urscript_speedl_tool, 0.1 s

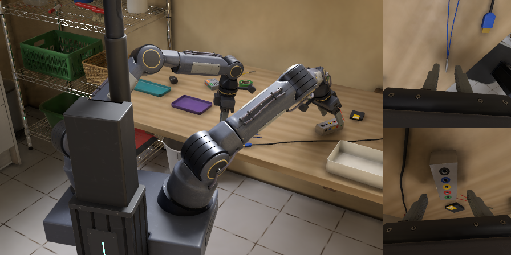R 527 869 1570, 46 85 26, -51 1 86, 75. L 110 865 1523, -10 99 0, 4 0 -100, 29. Base. Camera 1706, 0 50 86, 100 1 0

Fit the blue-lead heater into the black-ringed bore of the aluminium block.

speedl(in_tool([-0.002, -0.001, 0.123, 0.00, 0.00, 0.00]), a=5) # right
rq_move(81) # right
speedl(in_tool([0.004, -0.002, 0.118, 0.00, 0.00, 0.00]), a=5) # left
rq_move(202) # left
set_base([0.000, 0.000, 0.00])
